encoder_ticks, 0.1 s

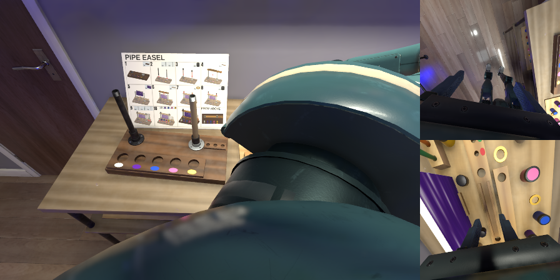R joints 69 131 -106 103 -82 56 -64, 71 -626 122, 0 0 -100, -52 85 0, 40. L joints 105 49 -85 118 -74 99 -109, 376 180 337, 0 0 -100, 0 -100 0, 110. Torso joints 497. Base. Head -56 48. Camera 73 -65 583, 37 -55 -74, -83 -56 0
2834,3544,841,3223,1114,2686,1319,40,3243,2610,1078,3391,1211,3180,802,110,497,0,0,2048,1412,2596

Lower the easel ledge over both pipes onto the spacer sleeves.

2836,3536,829,3218,1112,2675,1320,40,3243,2609,1078,3390,1211,3180,802,110,497,0,0,2048,1412,2596
